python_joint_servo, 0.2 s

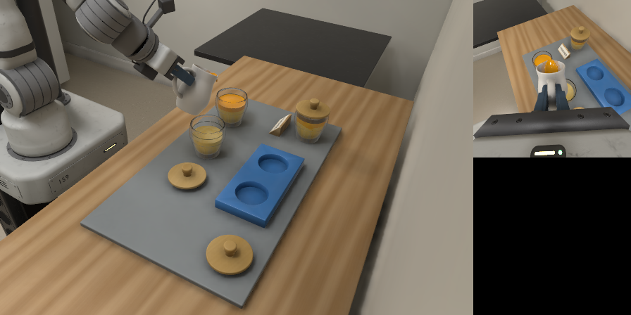R joints 0 -10 135 57 53 75, 406 150 1012, 23 67 -70, 94 -33 -1, 12. Torso joints 379. Camera 856 -452 1394, -36 69 -62, 86 50 6
arm.servo_j([-0.002, -0.172, 2.352, 0.989, 0.933, 1.306])
arm.gripper.move(0.012)
torso.move(0.379)

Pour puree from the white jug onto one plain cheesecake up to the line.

arm.servo_j([0.126, -0.155, 2.314, 0.871, 1.009, 1.291])
arm.gripper.move(0.000)
